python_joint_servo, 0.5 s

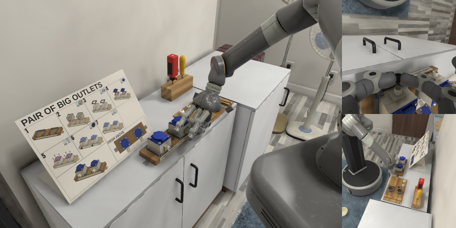R joints 35 70 40 89 -31 62 -136, 564 64 56, -29 49 -82, -41 71 57, 6, tips 0 -17 158, 30 100 173, 0 13 160, -30 101 174. Torso joints 779. Base. Camera -88 411 674, 76 -29 -58, -36 -93 -1
arm.servo_j([0.611, 1.227, 0.690, 1.554, -0.543, 1.085, -2.381])
arm.gripper.move(0.006)
arm.move_thumb(0.000, -0.017, 0.158)
arm.move_index(0.030, 0.100, 0.173)
arm.move_middle(0.000, 0.013, 0.160)
arm.move_ring(-0.030, 0.101, 0.174)
torso.move(0.779)
base.move(0.000, 0.000, 0.000)

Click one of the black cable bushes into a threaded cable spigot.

arm.servo_j([0.600, 1.238, 0.688, 1.536, -0.545, 1.097, -2.388])
arm.gripper.move(0.000)
arm.move_thumb(0.000, -0.007, 0.152)
arm.move_index(0.030, 0.104, 0.171)
arm.move_middle(0.000, -0.003, 0.150)
arm.move_ring(-0.030, 0.105, 0.172)
